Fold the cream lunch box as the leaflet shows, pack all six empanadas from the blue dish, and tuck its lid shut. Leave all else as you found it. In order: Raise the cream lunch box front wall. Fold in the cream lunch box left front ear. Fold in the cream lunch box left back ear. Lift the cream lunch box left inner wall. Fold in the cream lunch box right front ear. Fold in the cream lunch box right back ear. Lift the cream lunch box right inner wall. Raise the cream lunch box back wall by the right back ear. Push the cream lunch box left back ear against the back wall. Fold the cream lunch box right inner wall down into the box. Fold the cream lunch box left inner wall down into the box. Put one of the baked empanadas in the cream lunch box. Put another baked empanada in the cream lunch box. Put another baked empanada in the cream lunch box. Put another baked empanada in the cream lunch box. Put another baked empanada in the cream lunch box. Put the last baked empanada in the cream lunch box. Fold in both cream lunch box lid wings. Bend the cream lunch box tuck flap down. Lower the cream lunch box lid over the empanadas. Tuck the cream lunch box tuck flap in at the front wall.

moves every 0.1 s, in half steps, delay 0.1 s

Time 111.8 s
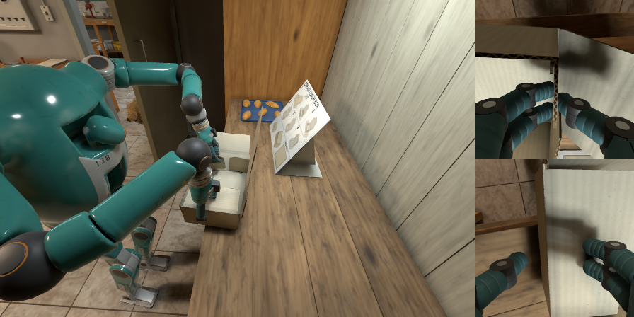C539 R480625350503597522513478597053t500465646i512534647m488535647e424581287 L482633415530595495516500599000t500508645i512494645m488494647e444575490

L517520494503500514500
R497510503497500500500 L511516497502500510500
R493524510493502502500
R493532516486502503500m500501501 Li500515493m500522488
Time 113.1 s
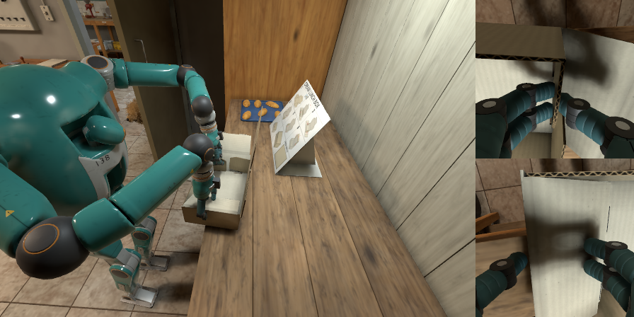C539 R479631354501600509515491599053t500465646i512535647m488535647e428582295 L484634414522597496516500599000t500508645i512494645m488493647e445576487

R501526501493502493500t500505500i500500499m500500499
R501522499493502493500t500502500i500499500m500499500
R500520497493502490500t500506498i500496499m500496499
R500520494491502489500
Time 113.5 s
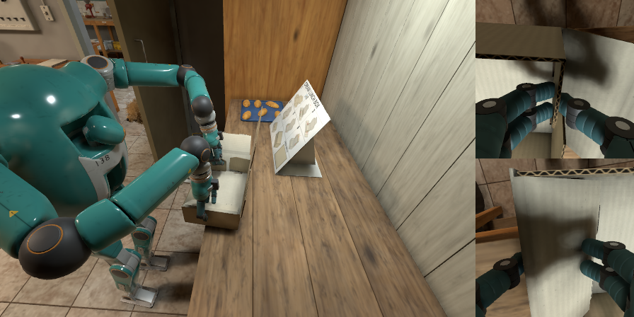C539 R478636355508600503515496599046t500469646i512532646m488531646e428584295 L484634414522597496516500599000t500508645i512494645m488493647e445576487

R500518494491500489500t500506499i500495500m500495500
R500516494491500489500t500505499i500495500
R498514493495502487500t500506499i500495500m500496499
R498512493500500489500t500507499i500495500m500495499
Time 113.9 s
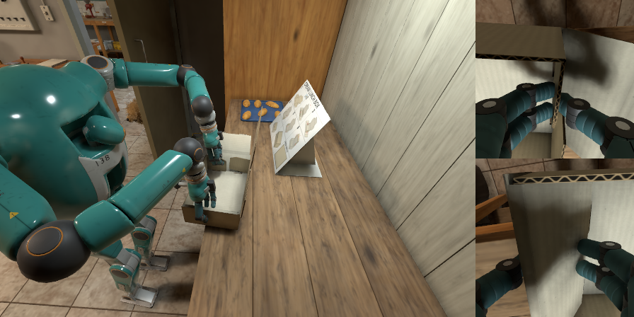C539 R478638354517598497516500599036t500474644i512527646m488526646e427585293 L484634414522597496516500599000t500508645i512494645m488493647e445576487

R500512492500500489500t500507499i500495500m500494499
R500512492500500489500t500507499i500494499m500494499
R498510493505498489500t500508499i500493499m500494499
R498506493508498488500t500508498i500492499m500493499
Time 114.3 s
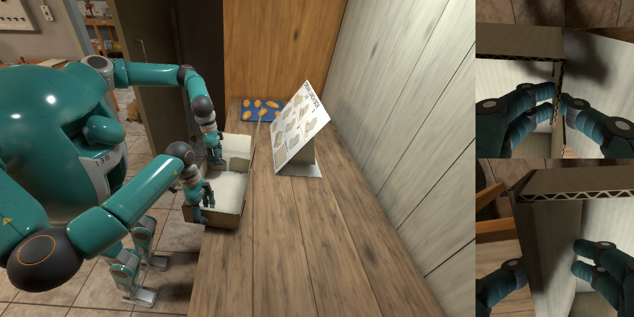C539 R478640352526597499515497599026t500479644i512523645m488521645e424586290 L484634414522597496516500599000t500508645i512494645m488493647e445576487

R498506493511498488500t500509498i500492499m500493499
R498506493512496490500t500509497i500491498m500493498
R497504494513496493500t500509498i500491498m500492498
R498502496511496494500t500509498i500491498m500492498
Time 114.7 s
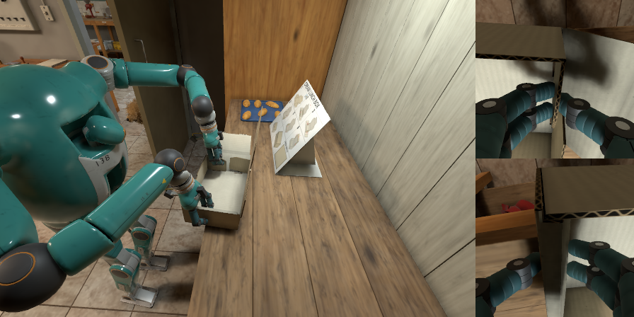C539 R477640351532594506512489599016t500484643i512518645m488517645e419588284 L484634414522597496516500599000t500508645i512494645m488493647e445576487

R501502496508496494500t500510498i500491498m500492498
R500502494508496494500t500510497i500490497m500490497
R501504493510498495500t500511496i500488496m500488496
R501504493507498496500t500512495i500486495m500487495
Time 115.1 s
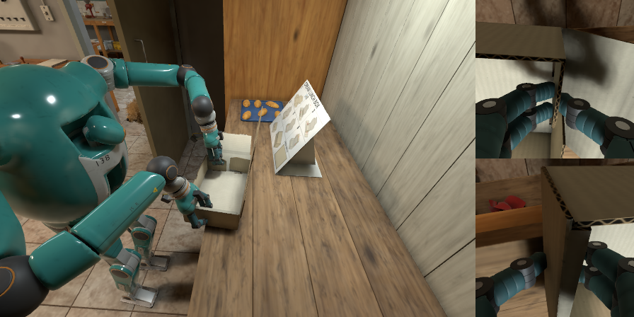C539 R477640351537592514509482598013t500487643i512518646m488516646e415589280 L484634414522597496516500599000t500508645i512494645m488493647e445576487

Ri500485495m500486495
Rt500512495m500485494
Rt500513495i500485494m500485494
hold
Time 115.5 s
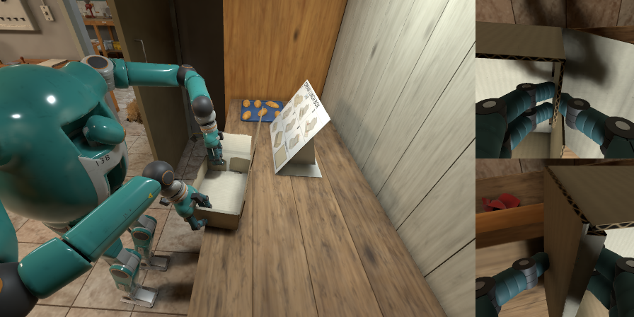C539 R477640350538591516508480598009t500488643i512515646m488514645e414590279 L484634414522597496516500599000t500508645i512494645m488493647e445576487

Rt500514494i500485494m500484493
Rt500515493i500485494m500484493
hold
Rt500516493i500487495m500484493 Lt500482490i500513494m500516492
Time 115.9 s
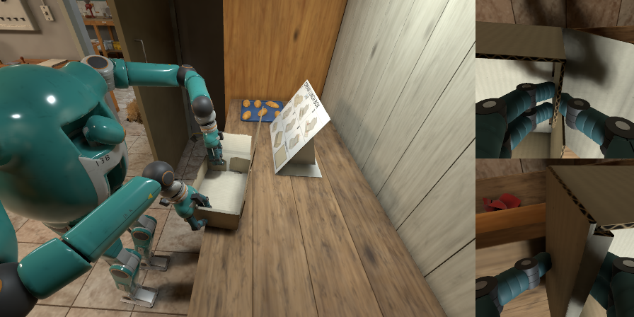C539 R477640350538591516508480598004t500490643i512511645m488511645e414590278 L484634414522597496516500599000t500508645i512494645m488493647e445576487

L503510500t500494497i500505498m500506498
Rt500517492i500485494m500483492 L503508500500500500500t500501500i500499500m500499500
Rt500519491i500484493m500481491 L503504500500502500500t500502500i500498500m500498500
L501502501t500502500i500497500m500497500
Rt500520489i500483492m500480490 L500500500t500503500i500496500m500496500
L500496500t500513500i500487501m500487500
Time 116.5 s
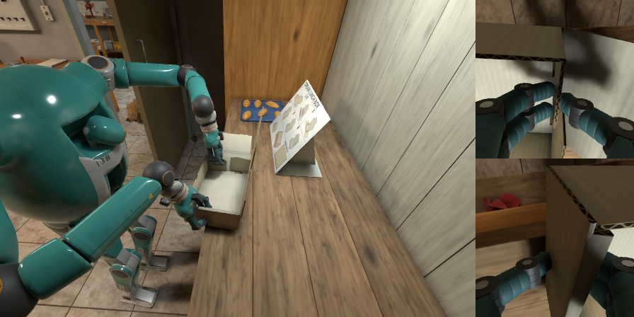C539 R477640350538591516508480598004t500491643i512511645m488511645e414589278 L484634414522597496517500598003t500511645i512491645m488491647e445575487

Rt500521488i500481491m500478489 L500472500t500518500i500482501m500482499e503478500
L500446497t500514500i500485501
Rt500522488i500480491m500477488 L502436483496502502500m500491500
Rt500523487i500480490 L506440462493502504500i500496500
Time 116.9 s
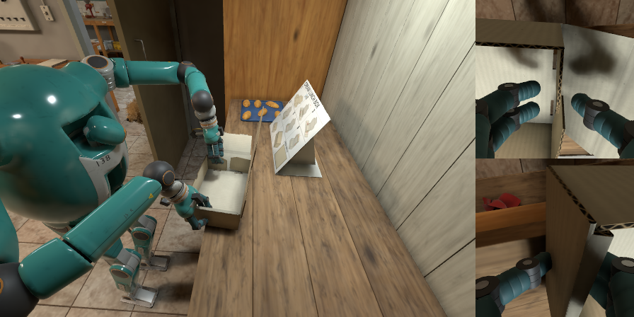C539 R477640350538591516508480598003t500491643i512511645m488511645e414589278 L484625413522597495517501598036t500528645i512475646m488474646e446570486

L513458425489504509500
L521478390486506512500
Ri500479490m500476487 L529492376486508515500
L533498372486510515500
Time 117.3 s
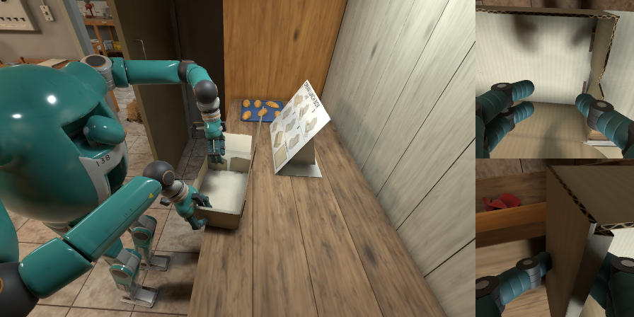C539 R477640350538591516508480598003t500491643i512511645m488511645e414589279 L487617394515598486521510597039t500529645i512472646m488472647e452569469

L530502380486510515500
L522504389486510515500
L511508406490508510500
L501512424
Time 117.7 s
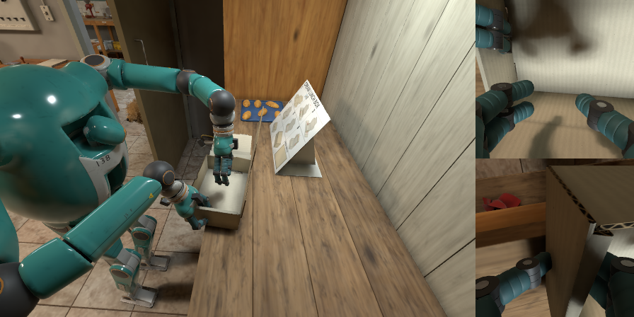C539 R477640350538591516508480598003t500491643i512511645m488511645e414589279 L492617366501597476527523594039t500529645i512472646m488472647e454570444

L497520436497500500500
L496526449
L498518470
hold
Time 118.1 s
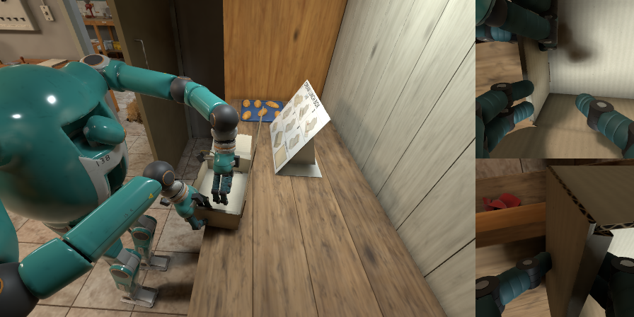C539 R477640350538591516508480598003t500491643i512511645m488511645e414589279 L491621355501597475527524593039t500529645i512472646m488472647e452572433

L501502501
hold
hold
hold
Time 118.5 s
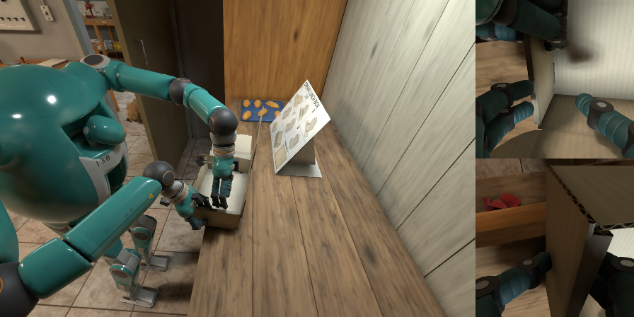C539 R477640350538591516508480598003t500491643i512511645m488511645e414589278 L492622355501597475527524593039t500529645i512472646m488472647e452572433

Rm500475486 L500512503e502498504
L499522504
L499524504
L500520503
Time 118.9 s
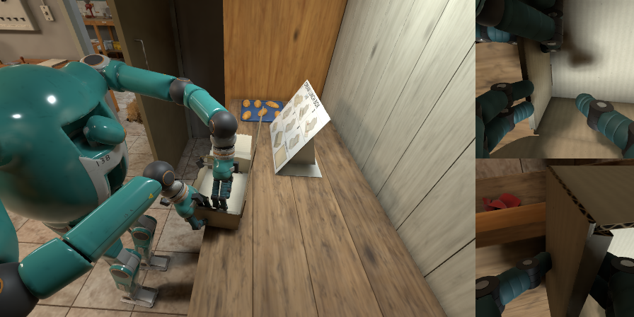C539 R477640350538591516508480598003t500491643i512511645m488511645e414589278 L491625355501597475527524593040t500529645i512473646m488472646e452573434

L500516503
hold
Li500499501
hold
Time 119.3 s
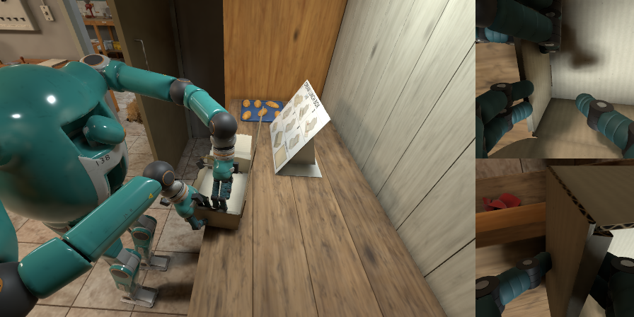C539 R477640350538591516508480598003t500491643i512511645m488511645e414589279 L491625355501596473527525593040t500529645i512472646m488471646e452573435

Rt500520490i500482491m500477487
Rt500515494i500486494m500481490 L500520503m500502500
Rt500510497i500490496m500484492 L500526506
R501502501493504502500t500507498i500492497m500487494 L500532508m500502501
R501504501483506503500t500506498i500494497m500488494 L500538508i500500502m500503501
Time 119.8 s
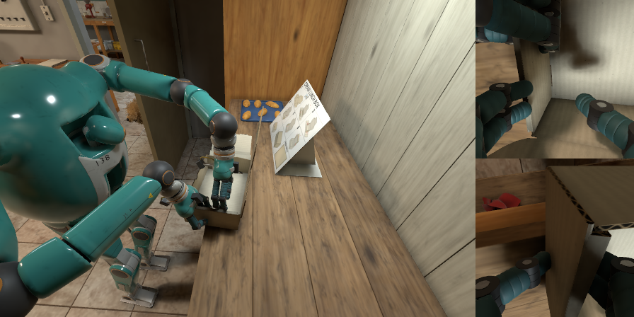C539 R477640350538592511510484598005t500489644i512511645m488511645e415589280 L492625356501596472527527593042t500529645i512471646m488469646e452574436

R503504503479508505500t500505498i500495498m500490495 Lm500504501
R503506503480508503500i500496498 Lm500505501
R503506500487506502500t500504498i500497499m500492496 Lm500506501
R501504499i500498500m500494498 Li500502502m500507501
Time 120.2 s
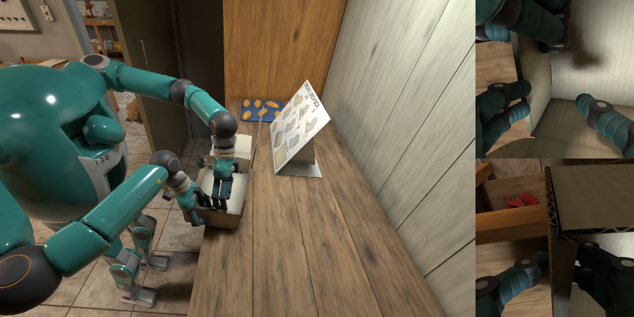C539 R477640350536593499514495599005t500488644i512511645m488510644e420588285 L492625356501596471527528592042t500529645i512470646m488469646e452574437

hold
Ri500499500m500495498 Li500503502m500508501
Rt500504499 Lm500509501
Rm500495498 L500540506i500503502
Ri500498499 L500544506i500503502m500509500
L499546507i500503502m500510500
Rt500505499
